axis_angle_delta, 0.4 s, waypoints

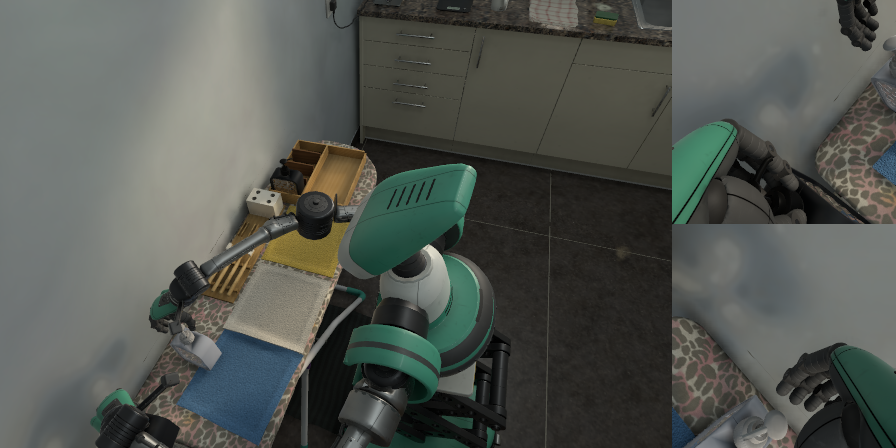R 616 208 936, -5 -2 -100, 96 26 -5, 54, tips 15 12 124, 21 81 125, 4 81 125, -12 81 121, -28 84 109. L 561 429 982, 1 0 -100, -94 34 -1, 20, tips 15 -30 124, 21 -60 125, 4 -70 125, -12 -63 121, -27 -62 109. Base. Camera 48 550 1903, 23 -61 -76, -95 -30 -5

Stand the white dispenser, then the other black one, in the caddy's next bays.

right position: -0.2 -0.1 -3.1; gripper: 5.3; thumb: 0.0 0.1 0.0; index: 0.0 0.0 0.0; middle: 0.0 0.0 0.0; ring: 0.0 0.0 0.0; little: 0.0 0.0 0.0
left position: 0.0 0.0 0.0; gripper: 0.5; thumb: 0.0 -2.7 -1.0; index: -0.1 1.4 -0.5; middle: 0.0 1.0 -0.4; ring: 0.0 0.4 -0.2
